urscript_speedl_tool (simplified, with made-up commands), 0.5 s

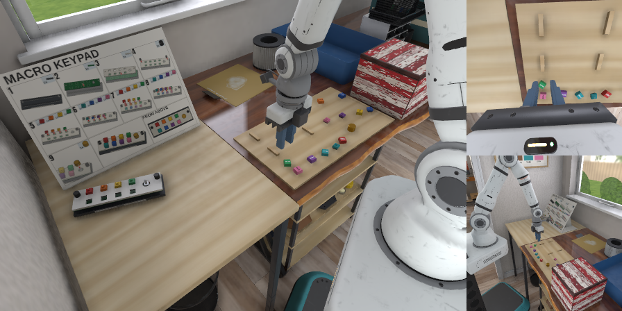R 115 506 568, -1 100 1, 76 1 65, 24. Base. Camera 577, -3 70 72, 100 4 0

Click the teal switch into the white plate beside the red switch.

speedl(in_tool([-0.106, 0.195, 0.006, 0.00, -0.01, -0.23]), a=5)
rq_move(200)
set_base([0.000, 0.000, 0.000])
